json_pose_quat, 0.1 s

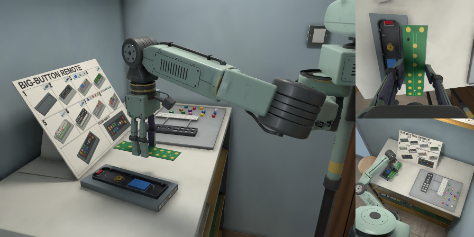R 685 196 94, -1 -1 -100, -19 -98 1, 49. Camera 444 846 419, 22 -92 -34, -97 -23 0
{"arm": {"position": [0.685, 0.196, 0.094], "rotation": [0.003, 0.995, -0.097, -0.006], "gripper": 0.049}}

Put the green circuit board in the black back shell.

{"arm": {"position": [0.700, 0.245, 0.087], "rotation": [0.000, 0.994, -0.107, -0.003], "gripper": 0.039}}
